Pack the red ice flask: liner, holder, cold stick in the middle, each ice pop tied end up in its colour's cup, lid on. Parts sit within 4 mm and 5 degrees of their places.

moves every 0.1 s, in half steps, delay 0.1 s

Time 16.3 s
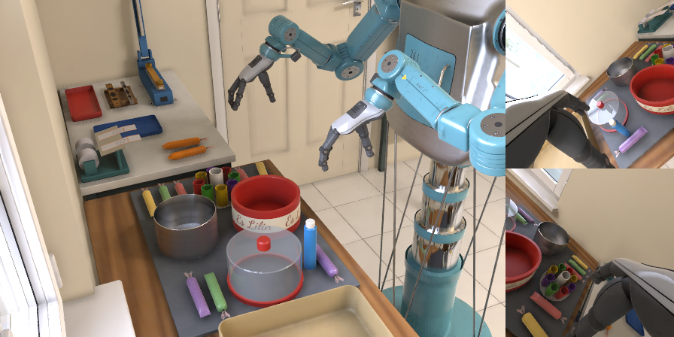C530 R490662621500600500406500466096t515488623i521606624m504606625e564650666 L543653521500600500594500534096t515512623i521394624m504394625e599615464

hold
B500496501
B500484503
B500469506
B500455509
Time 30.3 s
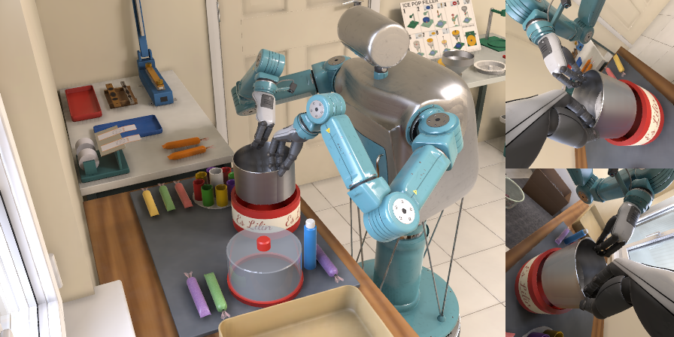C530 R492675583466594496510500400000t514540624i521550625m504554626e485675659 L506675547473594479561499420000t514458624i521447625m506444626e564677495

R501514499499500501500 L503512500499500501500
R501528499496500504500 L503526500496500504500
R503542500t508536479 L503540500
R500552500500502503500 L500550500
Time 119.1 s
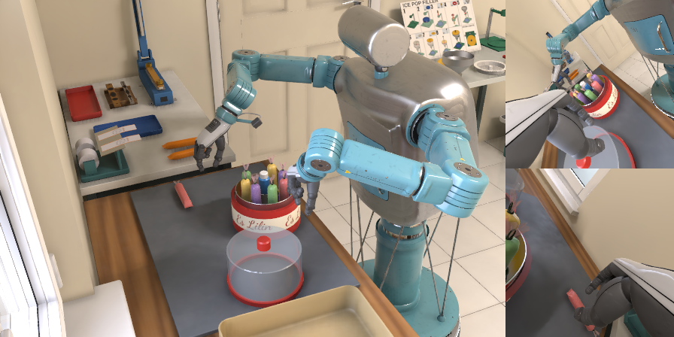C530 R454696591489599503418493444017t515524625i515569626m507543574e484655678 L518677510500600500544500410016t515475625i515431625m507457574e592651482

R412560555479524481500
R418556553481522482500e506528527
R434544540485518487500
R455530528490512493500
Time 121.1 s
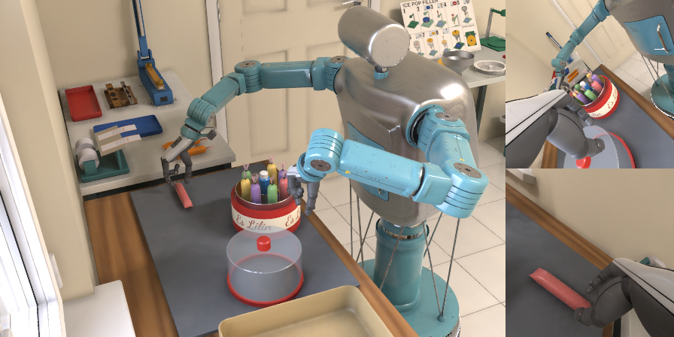C530 R431718606506599484407500464018t515524625i515570626m507543574e486667687 L518677510500600500544500410016t515475625i515431625m507457574e592651482

R501522499i500500499
R500508500
hold
hold
hold
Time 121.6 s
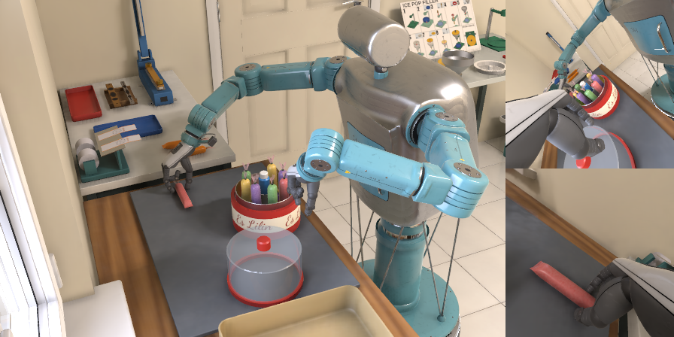C530 R431722606506598484407500464018t515523625i515570625m507543574e486669686 L518677510500600500544500410016t515475625i515431625m507457574e592651482

Rt500506499i500497500
Rt500506500
Ri500497501
Rt500504500i500496500
Rt500505500i500496500
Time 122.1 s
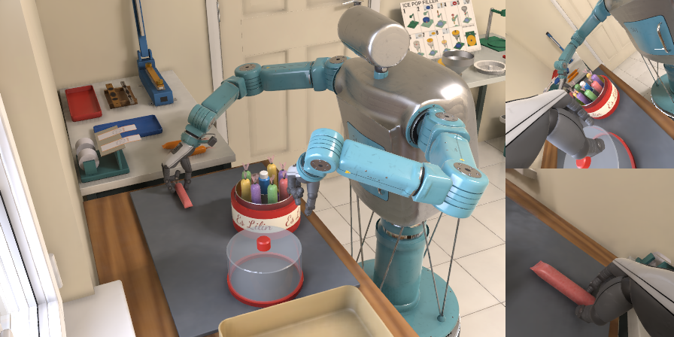C530 R431722606506598484407500464012t515529625i515568626m507543574e487669687 L518677510500600500544500410016t515475625i515431625m507457574e592651482

Ri500494500
Rt500503499i500496499
Ri500495499m500500498
R501494499t500503498m500500497
R502482496t500504499i501497499
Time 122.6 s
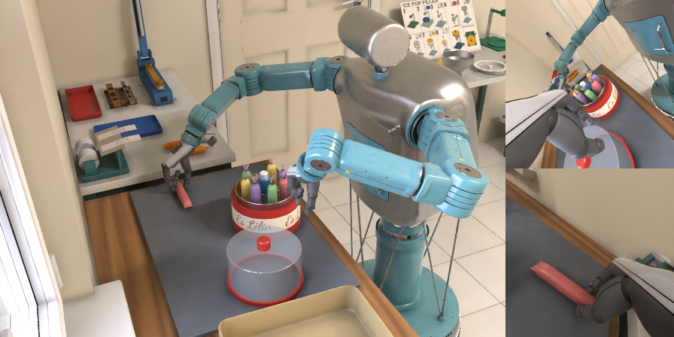C530 R431722606506598484407500464010t515529625i515565626m507543574e487669687 L518677510500600500544500410016t515475625i515431625m507457574e592651482

R503460492m500500497
R505438487
R508418479e493460487
R514408468e492454480
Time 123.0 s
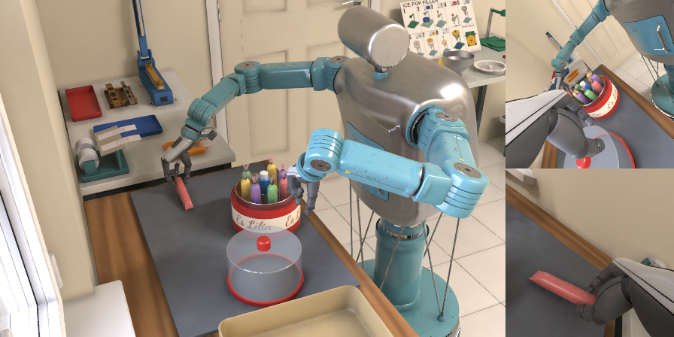C530 R431715604506598484407500464010t515530624i516566625m507544570e486667686 L518677510500600500544500410016t515475625i515431625m507457574e592651482

R521412467501494501500e494458479
R530428474504486507500e497468491
R539444486505478514500e503474509
R545456493507470519500
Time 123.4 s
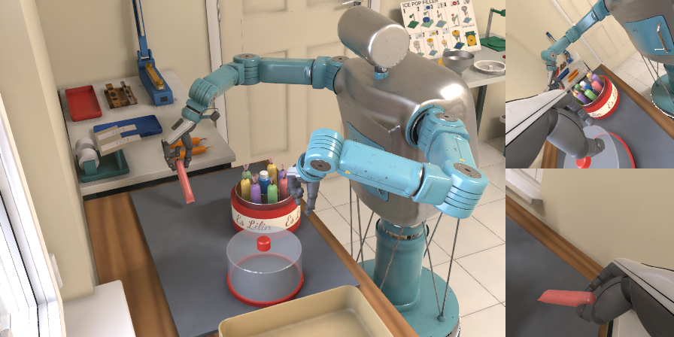C530 R436697598504599485408498460010t515530624i516566625m507544569e485658683 L518677510500600500544500410016t515475625i515431625m507457574e592651482

R547460497508468520500
R548464499509466519500
R547464497508466517500
R547466494508466517500
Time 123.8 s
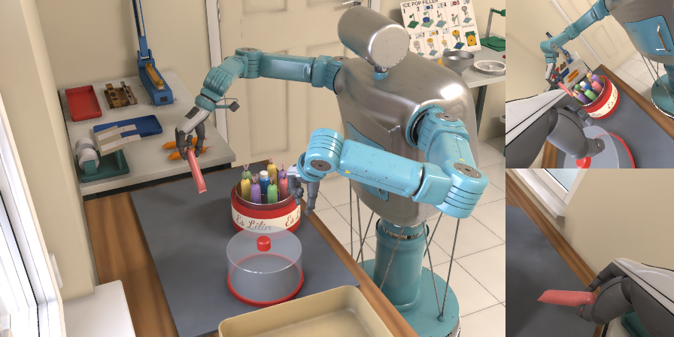C530 R445688597493599491421489440010t515530624i516566625m507544569e486654687 L518677510500600500544500410016t515475625i515431625m507457574e592651482

R548466493508468520500
R548468490508468520500
R547468486508468517500
R546468484508466517500
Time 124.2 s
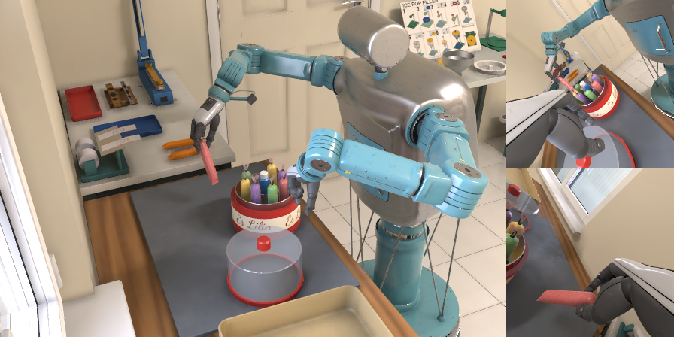C530 R455681596480598493439483422010t515530624i516566625m507544569e487652690 L518677510500600500544500410016t515475625i515431625m507457574e592651482

R547470483509466519500
R547472480508468520500e502480496
R547472477507468519500e502476493
R547472477508466517500
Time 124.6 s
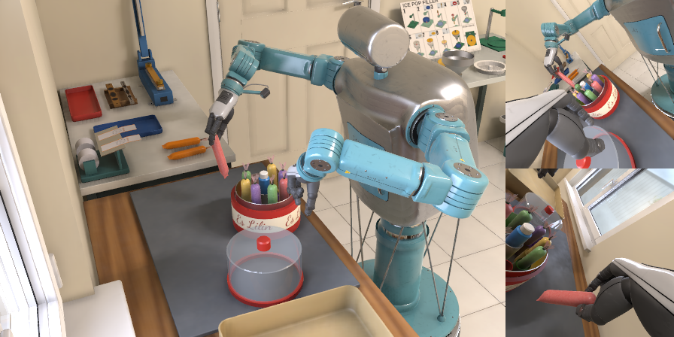C530 R464675592468595493462481409010t515530624i516566625m507544569e488648689 L518677510500600500544500410016t515475625i515431625m507457574e592651482

R547472477509466519500
R547472477508468520500
R547474477508468520500
R549476479508466517500
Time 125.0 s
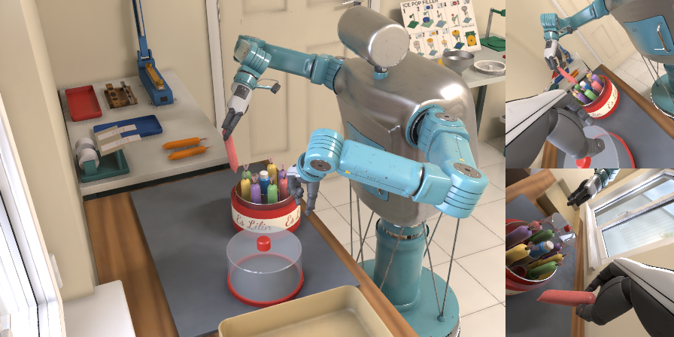C530 R473669587457590490488483402010t515530624i516566625m507544569e488644687 L518677510500600500544500410016t515475625i515431625m507457574e592651482

R547480477508466517500
R547488475507468519500
R549496473508468520500
R548504472509468519500
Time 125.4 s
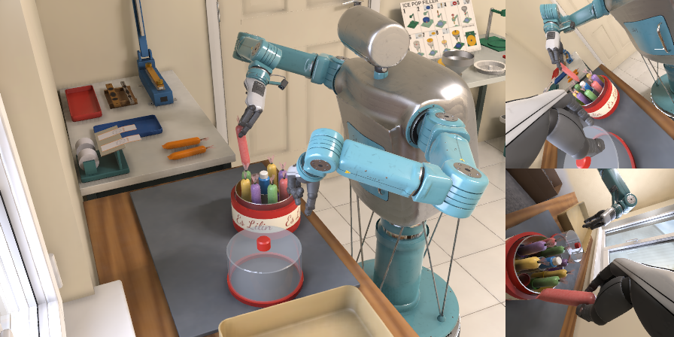C530 R483665582448584483514489402010t515530624i516566625m507544569e487641682 L518677510500600500544500410016t515475625i515431625m507457574e592651482

R540508476507472516500t502504499i500497499m500500499
R530508483505478511500
R520504489503486506500
hold
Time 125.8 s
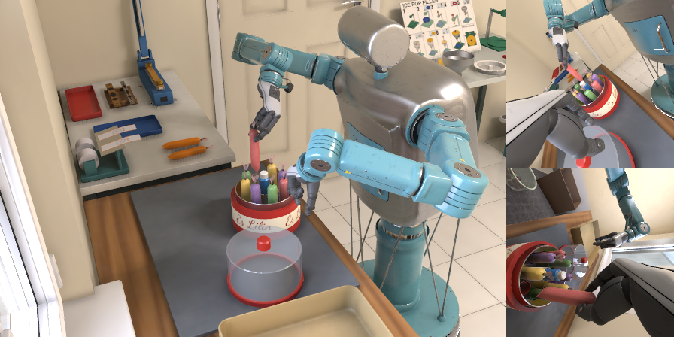C530 R491665577443579477533496406010t516530624i516566625m507544569e486640677 L518677510500600500544500410016t515475625i515431625m507457574e592651482

hold
Rt499503499
hold
hold
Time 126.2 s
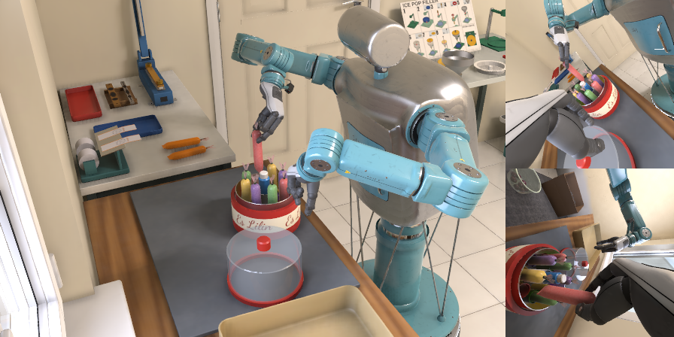C530 R493666576443578475537498407010t517530624i515566625m507544569e486640677 L518677510500600500544500410016t515475625i515431625m507457574e592651482

hold
R499500501500500503500
hold
hold
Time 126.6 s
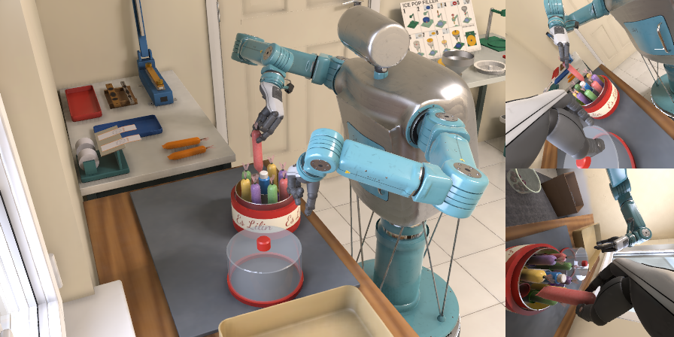C530 R493666576443578475537497407010t516530624i515566625m507544569e486640677 L518677510500600500544500410016t515475625i515431625m507457574e592651482

hold
R499514501e501500501
R497532503
R498552504
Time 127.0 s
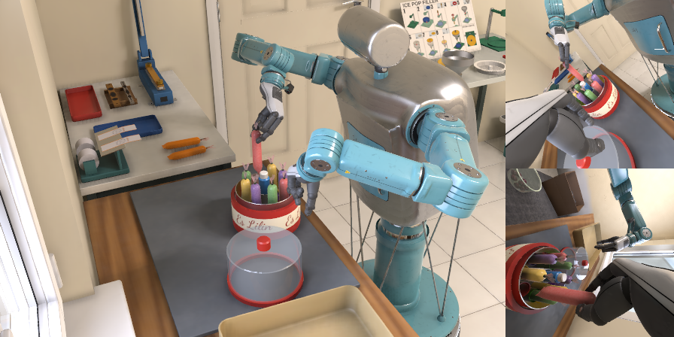C530 R492667577442578475537498407010t516530624i515566625m507544569e486640677 L518677510500600500544500410016t515475625i515431625m507457574e592651482

R500562503
R500558500
R500550500
R500552500
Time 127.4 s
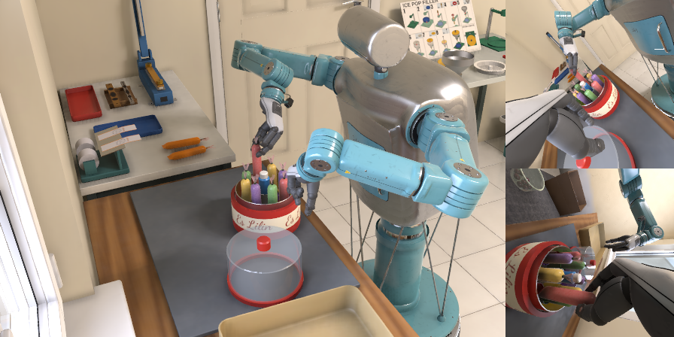C530 R492678577442578475536498407010t516530624i515566625m507544569e485646678 L518677510500600500544500410016t515475625i515431625m507457574e592651482

R500558500
R500552500
R500538500
R500522500e500506500
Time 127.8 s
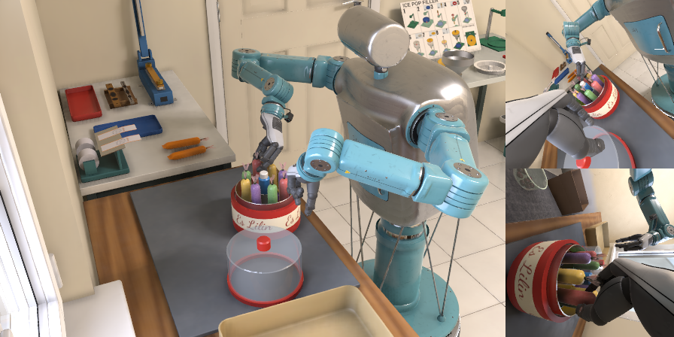C530 R492689577442578475537498407010t516530624i515566625m507544569e484654678 L518677510500600500544500410016t515475625i515431625m507457574e592651482

R500514500
hold
hold
hold
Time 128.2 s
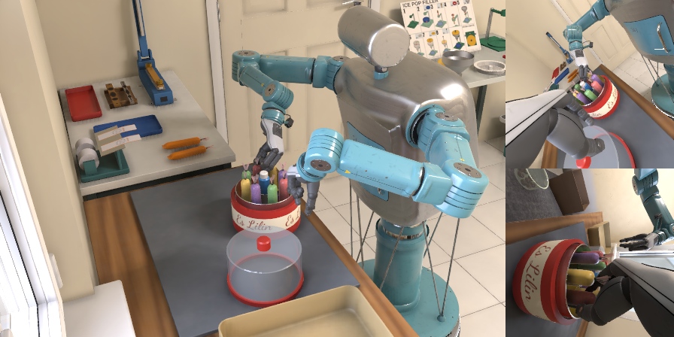C530 R492693577442578475537498407010t516530624i515566625m507544569e484655678 L518677510500600500544500410016t515475625i515431625m507457574e592651482

Rt500502500i500498500
Rt501500500i500499500
R500498500t500499500i500501500
R500494500t500498500i500502500
R503476503t500498500i500503500
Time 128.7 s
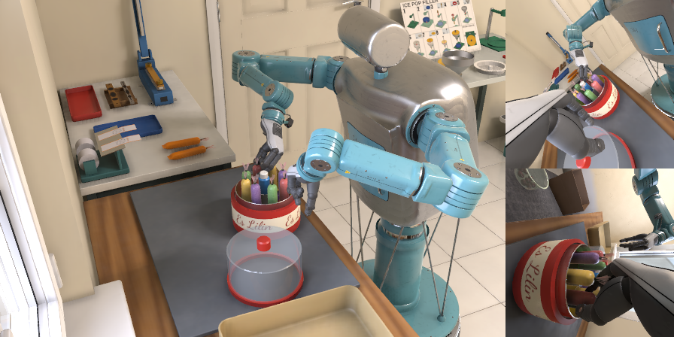C530 R492693577442578475537498407011t516529624i515566625m507544569e484655678 L518677510500600500544500410016t515475625i515431625m507457574e592651482

R506454503i500502500
R501428501t500498500m500500501
R497416497t499498500m500500502
R497440497t499498500m500500504
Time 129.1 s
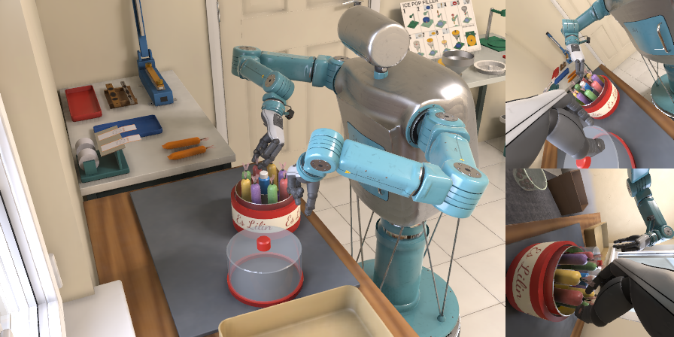C530 R492684578442578475537498407014t516527624i515569625m507544569e485650678 L518677510500600500544500410016t515475625i515431625m507457574e592651482

Rm500500502
Rm500500502
Rm499500502
R500500500
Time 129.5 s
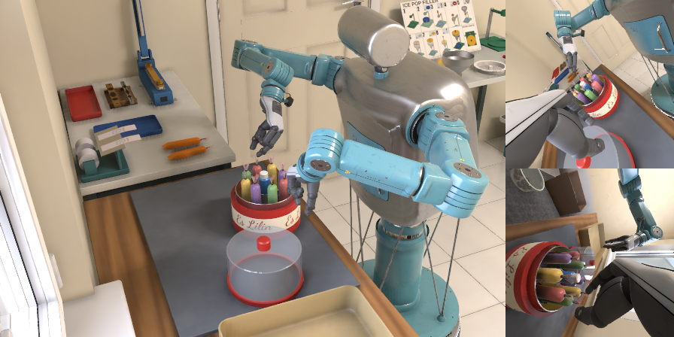C530 R492676577442578475537498407016t515525624i515569625m507543572e485645678 L518677510500600500544500410016t515475625i515431625m507457574e592651482

R499498493500500497500t500505500i500495500m500500502
R498496480504500493500
R496492460508500485500t500505500i500495500
R493484435512500478500t500501500i500499500
R493482419512500472500t500503499i500496499m500500499
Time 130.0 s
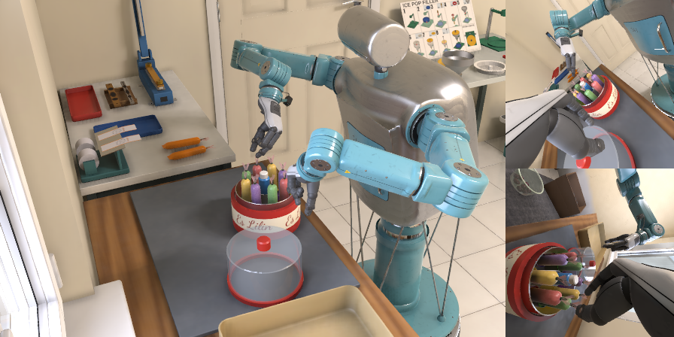C530 R492675573446581478537499407009t515530624i516565626m507543574e485644673 L518677510500600500544500410016t515475625i515431625m507457574e592651482

R493480413514500471500t500501500i500498500m499500500e509480404
R495484428511500473500t500502499i500497499
R496488449508500482500t500502499i500497499m500500498
R497494470505500490500t499500500i500499500m500500501
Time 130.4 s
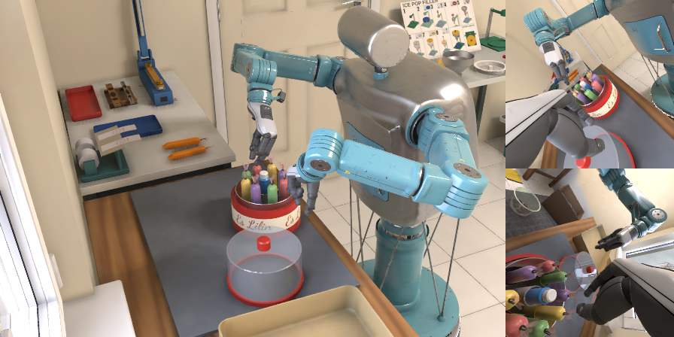C530 R491672557464592486536500407006t516531624i516562625m506543574e486641654 L518677510500600500544500410016t515475625i515431625m507457574e592651482

Rt500501500i500499500m500501500
Rt500501500i500499500m500500499
Rt500502500m500500497
Ri500498500m500500497
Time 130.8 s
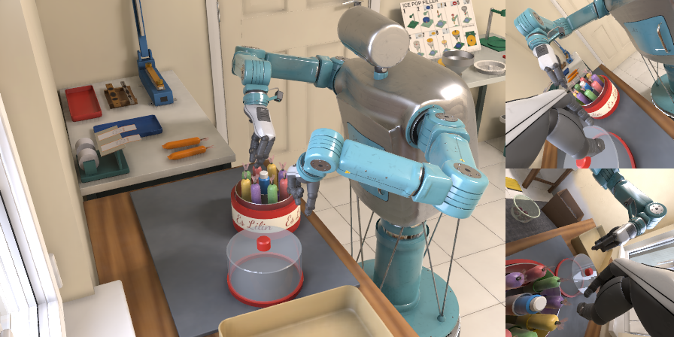C530 R491671553468594488537501407005t515533624i516561625m506544573e487641649 L518677510500600500544500410016t515475625i515431625m507457574e592651482

R500502500i500499500m500500497
R500516500t500498501i500502501m500500502
R500530500m500500502
R499544501
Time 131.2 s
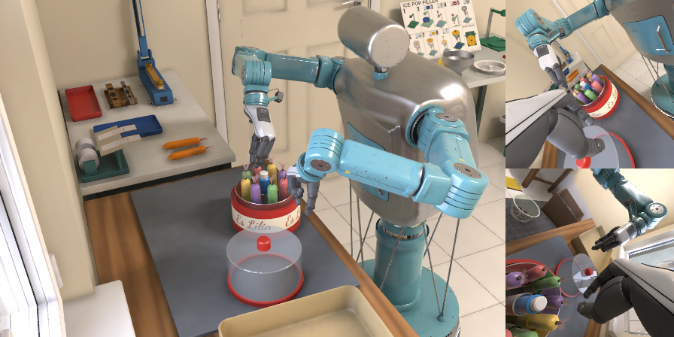C530 R491672553468594488537500407002t515534624i516559625m506544570e487642650 L518677510500600500544500410016t515475625i515431625m507457574e592651482

R500546500i499501500m500500502
R500536500m500500502
R500522500
R500512500
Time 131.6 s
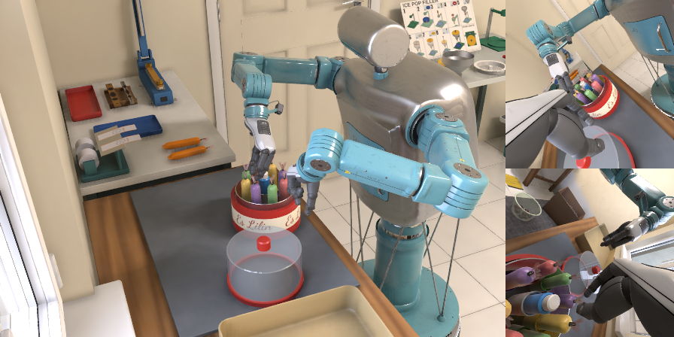C530 R491681553468594488537501407006t515532625i515561625m506543573e486646650 L518677510500600500544500410016t515475625i515431625m507457574e592651482

R500504500499502499500
hold
hold
hold
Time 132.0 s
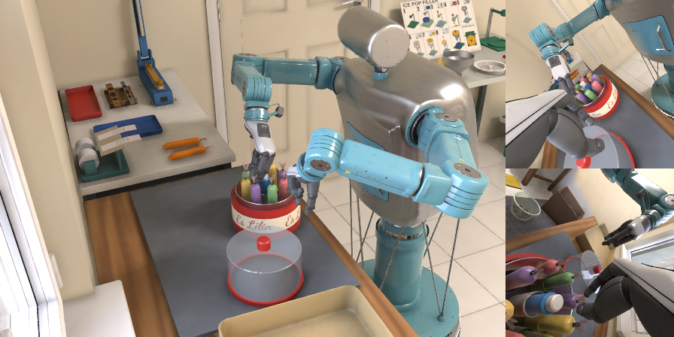C530 R491682553469594488536500407006t515532625i515562625m506544574e486647651 L518677510500600500544500410016t515475625i515431625m507457574e592651482

Rt500506500i501495500
hold
Rt500506500i501495500
Rt500506500i501495500
Rt500502499i500498499
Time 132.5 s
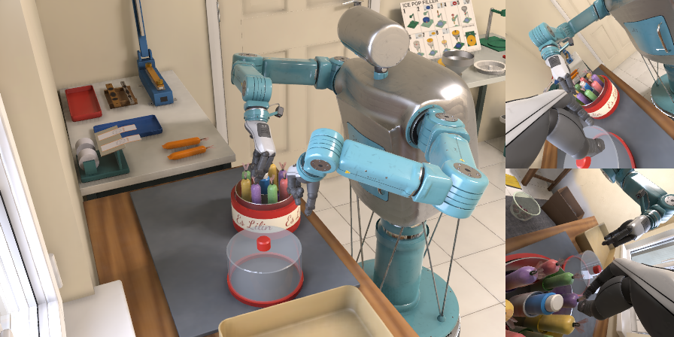C530 R491682553469594488536500407000t515536625i516558626m506544574e486647651 L518677510500600500544500410016t515475625i515431625m507457574e592651482

Rt500504498i500496498m500500498
R500502497m500500497
R502500493t501507499i501494499
R503500489m500500497
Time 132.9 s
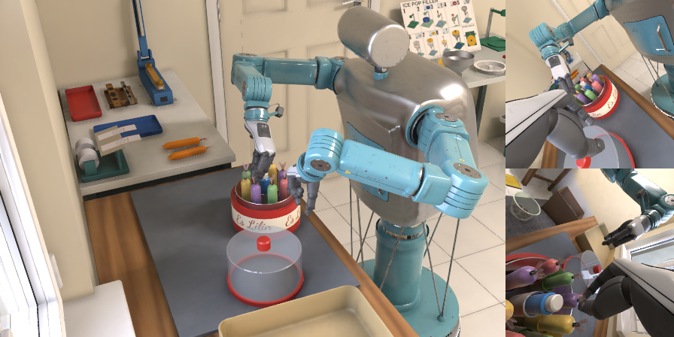C530 R491682553469594488536500407000t515537624i516557625m506544573e486647651 L518677510500600500544500410016t515475625i515431625m507457574e592651482

R505500487
R506502489
R503502492m500500498
R500502494
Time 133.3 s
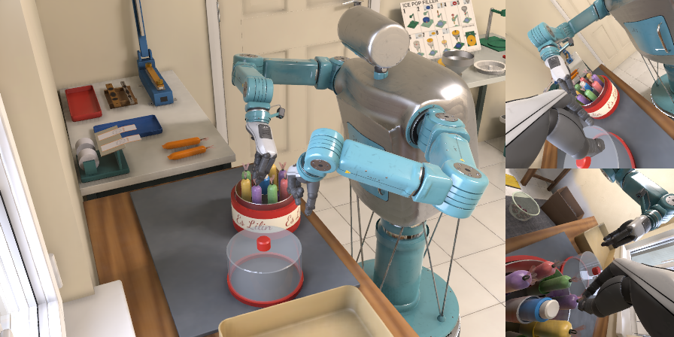C530 R492682551469594488536500407000t515538625i516557626m506544570e486647648 L518677510500600500544500410016t515475625i515431625m507457574e592651482

hold
hold
R500500500t501504499i501496499
Rt500501500i500499500
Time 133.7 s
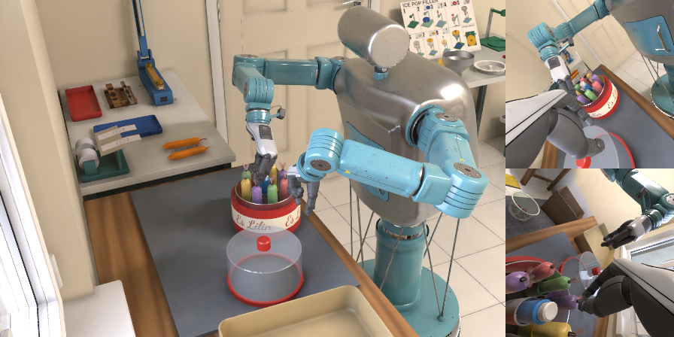C530 R492682550468594488536500407000t515538625i516556626m506544568e486647648 L518677510500600500544500410016t515475625i515431625m507457574e592651482

R500498500t500499500i500501500
R501496499t500499500i500501500
R499488499t500498500i500502500
R500476500t500498500i499503500
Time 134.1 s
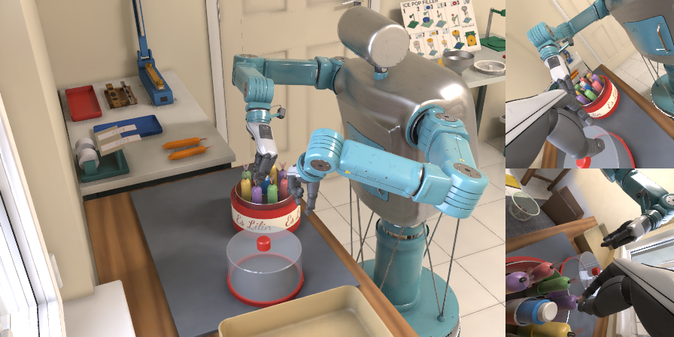C530 R492682550469594488536500407000t515537626i516557626m506544568e486647648 L518677510500600500544500410016t515475625i515431625m507457574e592651482

R500456500t500494499i499506499m500500501e507470496
R501440499i499504499m500500502
R501438499t500497499m500499503
R500450500m500499504
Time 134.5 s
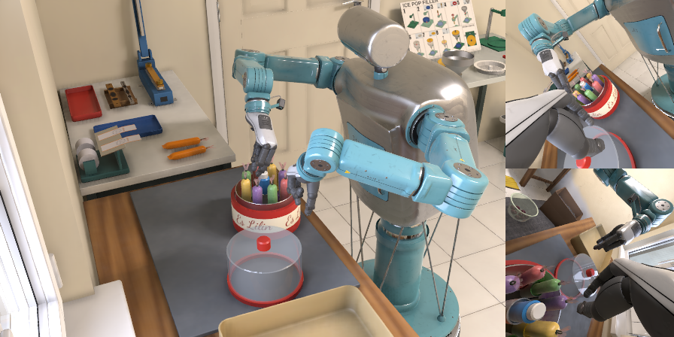C530 R492674550468594488536500407005t515532625i516561625m506544569e488642647 L518677510500600500544500410016t515475625i515431625m507457574e592651482

R499470501
Rm500500502
Rm500501502
Ri500499500
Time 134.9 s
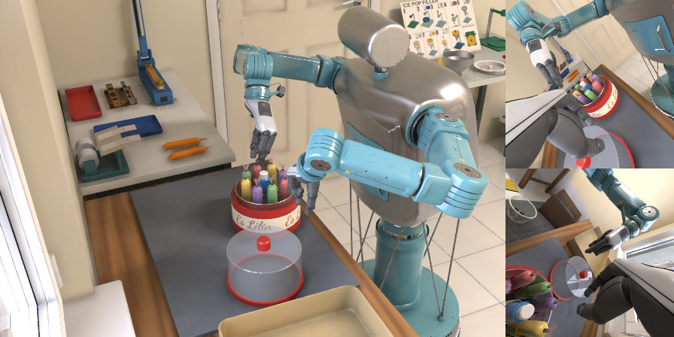C530 R492666550469594488536500407006t515531624i516562625m506543573e489639646 L518677510500600500544500410016t515475625i515431625m507457574e592651482

hold
Lt500501500i500498501
Lt500509501i501489502m499499509
Lt500522502i502477502m498487534
Lt501530500i504470499m497456549
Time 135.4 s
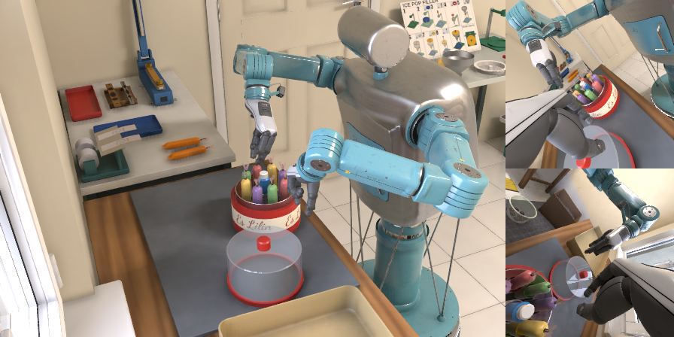C530 R492667550469594488536500407006t515531624i516562625m506544574e489639646 L518677510500600500544500410023t514479625i515425627m506457579e592651482

Lt501529497i502477497m498442540
Li504485496m500455519
Li503493498m501475502
Lm500488499
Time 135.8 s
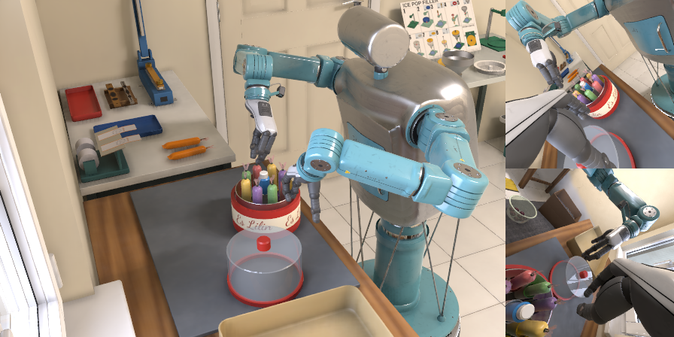C530 R492667550469594488536500407006t515531624i516562625m506544574e489639646 L518677510500600500544500410093t515510624i519400626m504403626e592651482

hold
Lm500495500
hold
R497500508 L496502498500498500500t500489501i500506501m500507500
R492498527500500497500 L487506495500494500500t500484501i500511501m500512500
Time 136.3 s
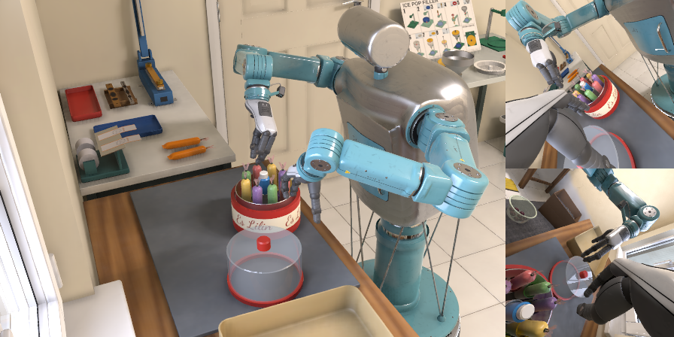C530 R492667550469594488536500407006t515531624i516562625m506544574e489639646 L518677510500600500544500410096t515512623i521394624m504394625e592651482

R486496555503502492500 L472512491499484499500t500484501i500512501m500512500
R478496584505502487500 L455520487500476500500t500487500i500512500m500512500
R473494602506502486500e486512590 L445524486500470500500t500493500i500512500m500512500
R471494609505504485500e492510593 L440526483500468500500t500493500i500511500m500512500
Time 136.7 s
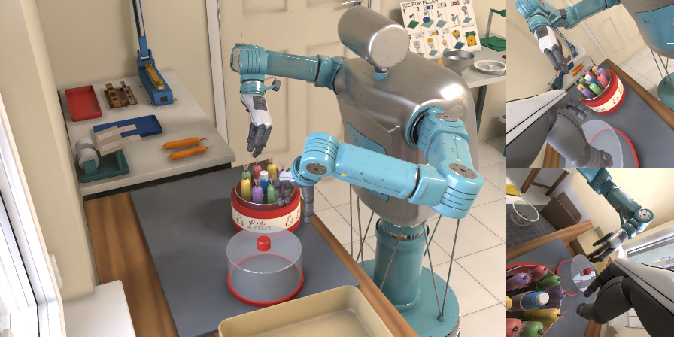C530 R489666561473596489535500406006t515531624i516562625m506544574e486641655 L512679508500600500553500415073t516495624i521407626m504407625e590652482

R473494611506504483500e497512590 L440526483500468500500t500493500i500501500m500501500
R471496609508504485500e503516591 L441528481499468501500t500497500i500501500m500501500
R471496609508504485500e507516584 L450524484499472501500i500501500m500501500
R470494611506504483500e512518580 L465516489499480501500t500499500i500505500
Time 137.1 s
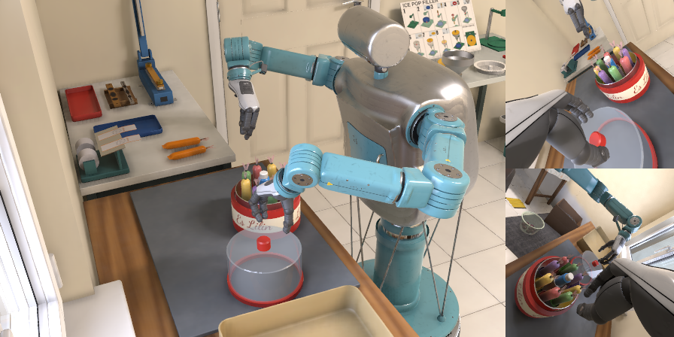C530 R485665581482598493533499405006t515531624i516562625m506544574e485643675 L501684505501600500569500428058t516488624i521415626m504415625e584652484

R471494609506504483500e516516575 L480508494500488500500t499501500i500503500m500503500
R471494609508504485500e520512571 Lt500496500m500501500
R476496594506502486500e519512559 Lt500501500m500501500
R482496569505502490500e514508539 Lt500501500m500501500
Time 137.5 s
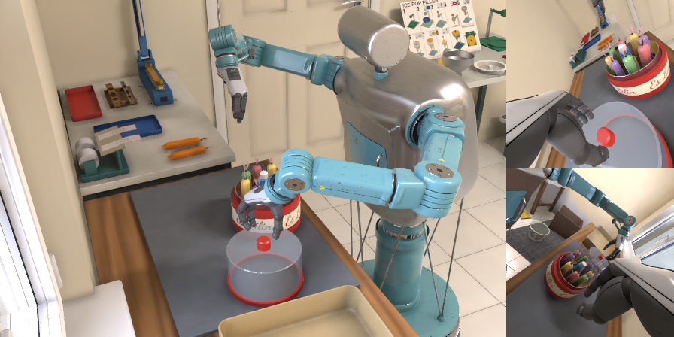C530 R478664607494600498529500404006t515531624i516562625m506544574e489647692 L495687503501600500578500438054t515487624i521419626m504417625e581653485

R489498541503502494500e508504520
R494498517e503498506
R497500503501500499500
hold
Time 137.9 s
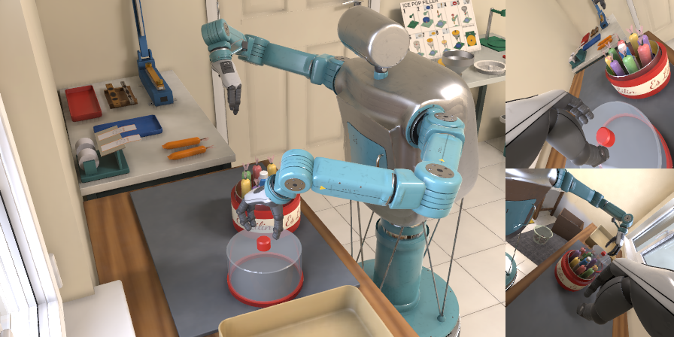C530 R476664617499600500528500404006t515531624i516562625m506544574e491648698 L495687503501600500578500438054t515488624i521419626m504418625e581653485

R501500499
L500504500t500497500i500503500m500503500
L501526504t500495500i500505500m500505500
L504548507499500501500m500505500
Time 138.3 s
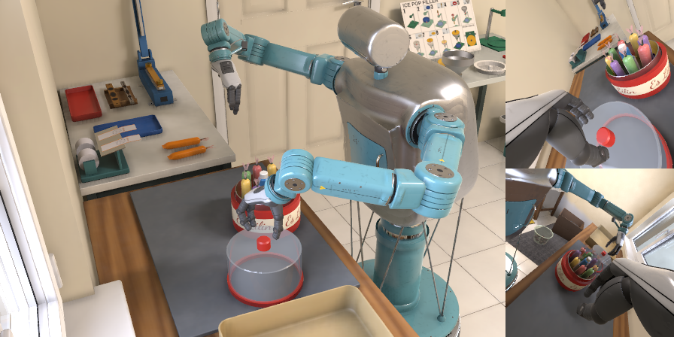C530 R476664617500600500528500404006t515531624i516562625m506544574e491648697 L495688503500600500578500438054t515488624i521419626m504419625e581653484

L503548506t500496500i500504500m500505500
L501532501m500501500
L500516500t500496500i500503500m500501500
Lt500501500i500501500
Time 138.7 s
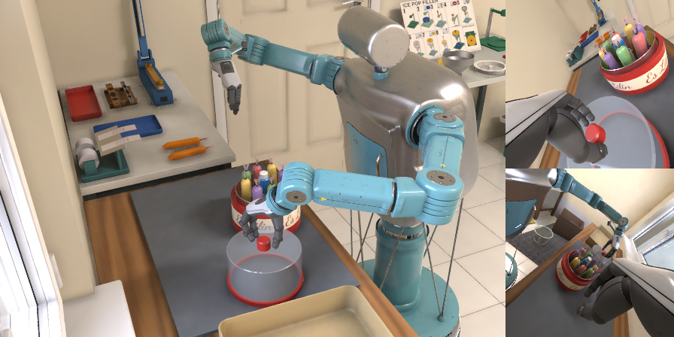C530 R476664617500600500528500404006t515531624i516562625m506544574e491648697 L495696504500600499578500438043t515483624i521424626m504424625e583656484

Lt500497500i500503500m500502500
Lt499500500i500499500m500501500
Lt500499500i500499500
Lt500496500i500506500m500505500
Li500506500
Lt500496500m500505500
